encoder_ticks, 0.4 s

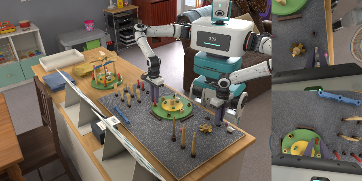R joints 100 41 -114 102 -86 72 -106, 460 -197 79, 1 0 -100, -26 -96 0, 26. L joints 104 41 -126 117 -92 62 -32, 386 188 42, 0 0 -100, -96 27 0, 15. Torso joints 390. Base. Camera 1406 550 889, -62 -59 -52, -66 75 -7
3186,2516,756,3209,1067,2865,843,26,3236,2518,614,3381,999,2751,1679,15,390,0,0,2048

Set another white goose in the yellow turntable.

3187,2516,757,3209,1068,2866,842,26,3239,2519,616,3382,1002,2754,1678,0,390,0,0,2048
